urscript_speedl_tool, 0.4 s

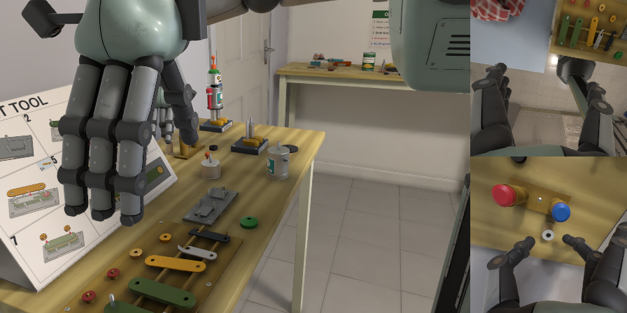R -207 349 1014, 2 100 0, -4 0 -100, 45, tips 0 -32 145, 23 103 129, 0 31 147, -23 103 129. L -73 122 288, 0 100 0, 30 0 96, 126, tips 0 76 145, 23 -74 147, 0 -74 147, -23 -74 147. Base. Camera 1269, -1 39 92, 100 1 0

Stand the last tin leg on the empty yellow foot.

speedl(in_tool([-0.007, -0.001, 0.071, 0.00, 0.00, 0.00]), a=5) # right
rq_move(187) # right
set_thumb([0.000, 0.017, 0.000]) # right
set_index([0.000, 0.000, 0.000]) # right
set_middle([0.000, -0.016, 0.000]) # right
set_ring([0.000, 0.000, 0.000]) # right
speedl(in_tool([0.000, 0.000, 0.000, 0.00, 0.00, 0.00]), a=5) # left
rq_move(0) # left
set_thumb([0.000, 0.000, 0.000]) # left
set_index([0.000, 0.000, 0.000]) # left
set_middle([0.000, 0.000, 0.000]) # left
set_ring([0.000, 0.000, 0.000]) # left
set_base([0.000, 0.000, 0.000])
